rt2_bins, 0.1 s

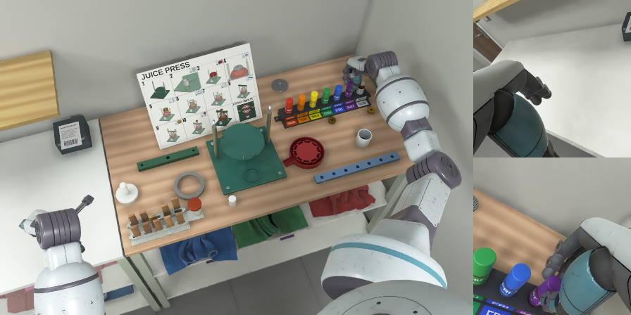R 243 -1084 104, 0 0 -100, 57 -82 0, 17, tips 21 39 152, 33 76 154, 9 76 154. L 808 -33 291, 0 0 -100, -100 0 0, 119, tips 21 14 152, 30 -130 154, 6 -130 154. Base. Camera 157 163 1406, 23 -48 -84, -91 -41 -1

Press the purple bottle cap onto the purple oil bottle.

0 128 128 128 128 128 128 250 128 128 128 128 128 128 128 128 128 128 128 128 128 128 128 0 128 128 128 128 128 128 128 128 128 128 128 128
